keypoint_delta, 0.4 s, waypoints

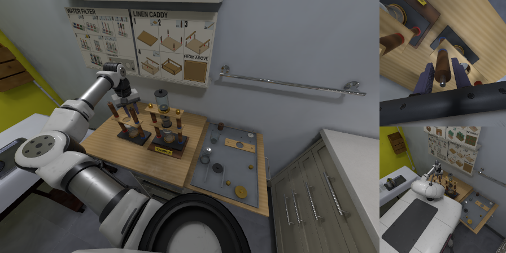R -303 447 513, 0 100 0, -82 0 -57, 34. Base. Head 4 47. Camera 673, 0 73 68, 100 0 0

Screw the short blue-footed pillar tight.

R500500500460500523541500477 B500500500 E500500
